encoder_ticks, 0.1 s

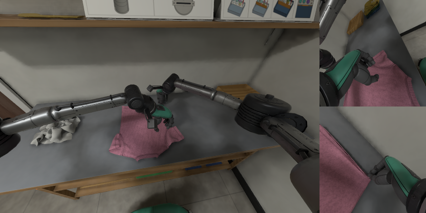R joints 82 27 -83 67 59 -57 35, 666 -107 826, -8 -1 -100, 98 19 -8, 0, tips 12 44 124, 22 46 124, 5 54 126, -13 47 122, -28 48 109. L joints 86 28 -87 106 76 -55 5, 435 -78 882, -1 2 -100, -30 96 3, 36, tips 15 -22 124, 21 -72 125, 4 -72 125, -13 -72 122, -27 -75 109. Torso joints 225. Base. Head -9 34. Camera 152 -13 1281, 72 -12 -68, -15 -99 2
2983,2356,1106,2815,2719,1404,2450,0,12,44,124,22,46,124,5,54,126,-13,47,122,-28,48,109,3022,2371,1064,3249,2908,1422,2103,36,15,-22,124,21,-72,125,4,-72,125,-13,-72,122,-27,-75,109,225,0,0,2048,1950,2439

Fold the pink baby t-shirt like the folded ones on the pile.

2983,2356,1106,2815,2719,1404,2449,0,20,79,104,18,28,115,5,41,120,-13,48,122,-27,49,109,3016,2318,1060,3209,2905,1424,2091,36,15,-21,124,21,-73,125,4,-72,125,-13,-72,122,-27,-75,109,225,0,0,2048,1948,2439
